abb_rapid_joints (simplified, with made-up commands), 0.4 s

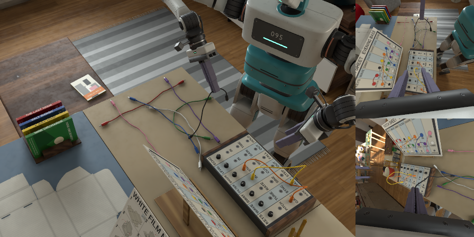R joints 119 62 -107 126 -64 50 -106, 404 -88 310, 19 63 -76, -20 -73 -65, 2. L joints 94 49 -64 76 113 -104 -57, 503 239 366, -3 -50 -87, -100 5 0, 45. Torso joints 381. Base. Camera 1320 452 1325, -53 -41 -75, -62 79 0
T_ROB_R: MoveAbsJ [119.2,61.8,-106.6,125.6,-64.1,49.9,-105.8], v10, fine, tool0;
T_ROB_R: g_MoveTo 2.3;
T_ROB_L: MoveAbsJ [93.8,49.4,-64.0,76.0,113.5,-104.2,-56.5], v10, fine, tool0;
T_ROB_L: g_MoveTo 44.7;
Set_torso [381.0];
Set_base [0.0,0.0,0.0];

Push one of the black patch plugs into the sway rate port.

T_ROB_R: MoveAbsJ [119.0,61.6,-106.6,125.4,-64.2,49.7,-105.9], v10, fine, tool0;
T_ROB_R: g_MoveTo 0.2;
